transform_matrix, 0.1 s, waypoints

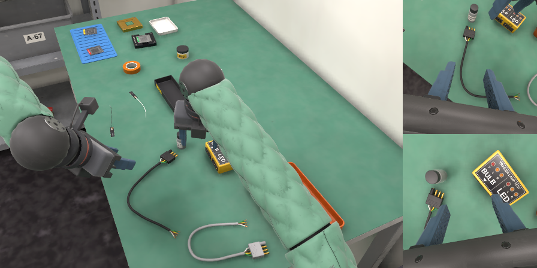R 593 -449 900, 18 7 -98, 12 -99 -5, 64. L 460 -308 951, 59 -30 -75, -45 -89 0, 44. Camera -11 -586 1530, 70 15 -70, 21 -98 0
right matrix: 0.976 0.116 0.182 0.593 0.105 -0.992 0.068 -0.449 0.189 -0.047 -0.981 0.900; gripper: 0.064
left matrix: 0.668 -0.451 0.591 0.460 -0.337 -0.892 -0.301 -0.308 0.663 0.002 -0.748 0.951; gripper: 0.044

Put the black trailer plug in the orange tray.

right matrix: 0.987 -0.113 0.114 0.596 -0.117 -0.993 0.032 -0.418 0.109 -0.045 -0.993 0.900; gripper: 0.055
left matrix: 0.669 -0.451 0.591 0.447 -0.338 -0.893 -0.298 -0.302 0.662 0.000 -0.749 0.957
